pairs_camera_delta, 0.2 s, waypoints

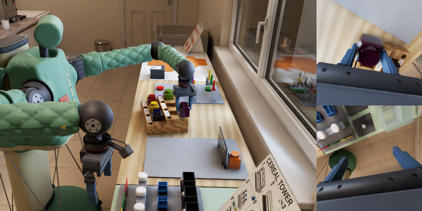R -158 218 861, -2 90 43, -17 42 -89, 110. L 131 11 1615, -1 90 43, -97 8 -21, 56. Base. Camera 860, 2 -90 -43

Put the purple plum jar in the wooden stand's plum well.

R: position x=+0 y=+1 z=+0 rotation rx=-0.1 ry=+0.0 rz=+0.0 | L: position x=-8 y=-16 z=+24 rotation rx=+0.4 ry=-19.1 rz=-9.0 grip=-12 | base forward=+0 left=-1 turn_left=+0.0
